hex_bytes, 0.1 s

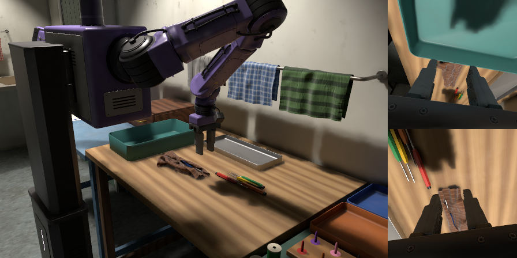R 33 415 1029, 0 100 0, -79 0 -61, 36. L -227 365 1333, 26 91 -33, 79 0 61, 49. Base. Camera 536, 0 32 95, 100 1 0

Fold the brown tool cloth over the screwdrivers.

7B28078B0800800800A788008008008008008007A0800800800
